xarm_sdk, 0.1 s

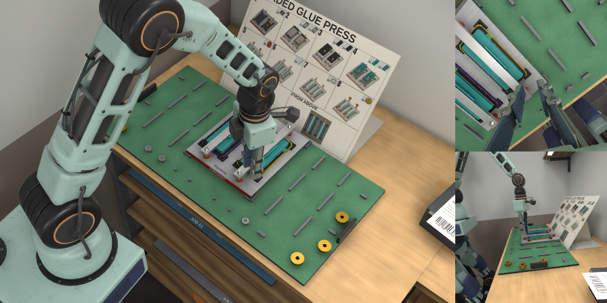R 441 -128 94, 1 -1 -100, -57 -82 0, 27. Base. Camera -250 -516 1137, 52 34 -78, 56 -83 1
arm.set_servo_cartesian([441.3, -128.5, 94.4, 179.8, -0.7, -34.6])
arm.set_gripper_position(164)
base.move(0.0, 0.0, 0.0)

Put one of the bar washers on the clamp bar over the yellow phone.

arm.set_servo_cartesian([403.0, -147.5, 92.6, 179.9, -0.2, -57.5])
base.move(0.0, 0.2, 0.0)
